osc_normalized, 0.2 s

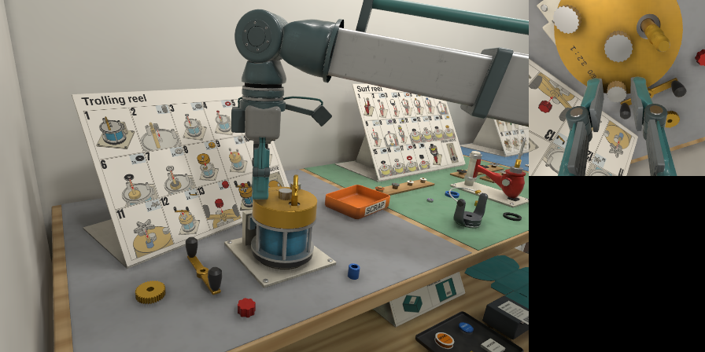R 573 -580 133, 0 0 -100, 46 89 0, 27. Base. Camera 846 -104 336, -48 -82 -32, -87 50 3

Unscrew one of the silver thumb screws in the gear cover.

[0.000, 0.000, 0.000, -0.001, 0.000, -0.004, 0.80, 0.000, 0.000, 0.000]
